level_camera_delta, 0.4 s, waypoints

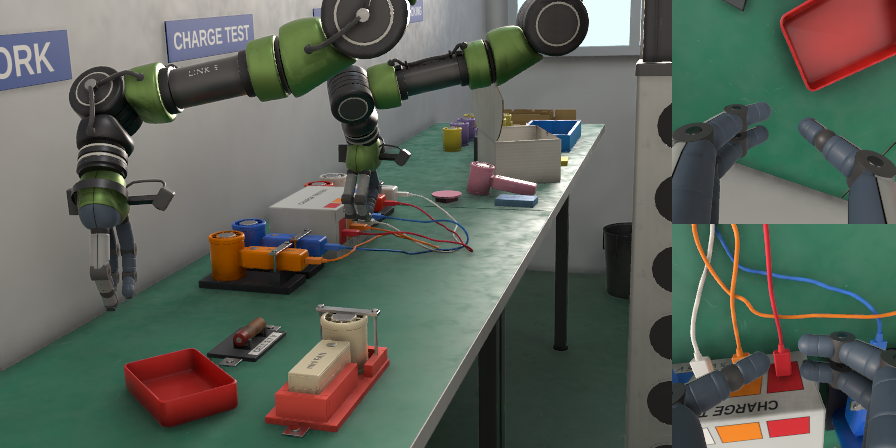R 33 390 1580, -3 100 -5, -34 -6 -94, 22, tips 0 -19 128, 12 19 130, -12 20 130. L -291 346 1086, 1 100 0, -1 0 -100, 24, tips 0 21 146, 12 -20 146, -12 -21 147. Base. Camera 1263, -1 24 97, 100 5 0

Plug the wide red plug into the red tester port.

R540459486500500500502t500498501i500501500m500501500 L500500500500500500501t500499500i500500501m500500500
